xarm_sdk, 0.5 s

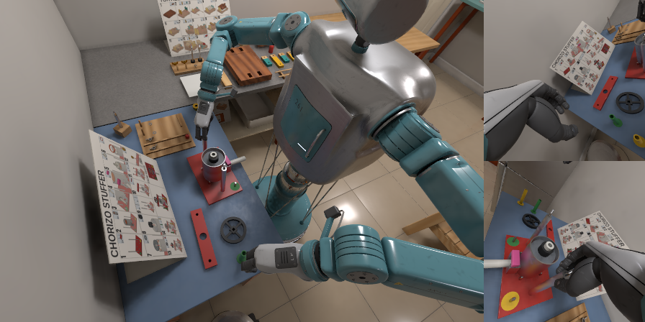R 415 -173 167, 3 1 -100, 66 75 3, 8, tips 15 36 124, 24 59 125, 6 58 125. L 449 329 301, 0 0 -100, -90 43 0, 35, tips 15 -22 124, 21 -72 125, 4 -72 125. Base. Camera 583 363 840, -31 -47 -83, -90 42 10
right.set_servo_cartesian([415.2, -172.9, 166.5, 178.5, 1.0, 138.3])
right.set_gripper_position(69)
right.move_thumb(14.7, 35.9, 123.7)
right.move_index(23.8, 59.0, 125.2)
right.move_middle(5.5, 58.4, 124.9)
left.set_servo_cartesian([448.9, 329.5, 301.3, -179.8, 0.1, -115.4])
left.set_gripper_position(312)
left.move_thumb(14.8, -21.9, 123.9)
left.move_index(20.7, -72.1, 125.0)
left.move_middle(3.9, -72.3, 125.2)
base.move(0.0, 0.0, 0.0)

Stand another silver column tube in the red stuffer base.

right.set_servo_cartesian([415.2, -172.9, 166.4, 178.5, 1.0, 138.3])
right.set_gripper_position(122)
right.move_thumb(14.9, 32.6, 124.1)
right.move_index(23.7, 61.7, 125.0)
right.move_middle(6.4, 61.1, 125.0)
left.set_servo_cartesian([448.9, 329.2, 301.4, -179.8, 0.1, -115.4])
left.set_gripper_position(310)
left.move_thumb(14.9, -21.8, 124.0)
left.move_middle(3.9, -71.4, 125.1)
base.move(0.0, -0.1, 0.0)
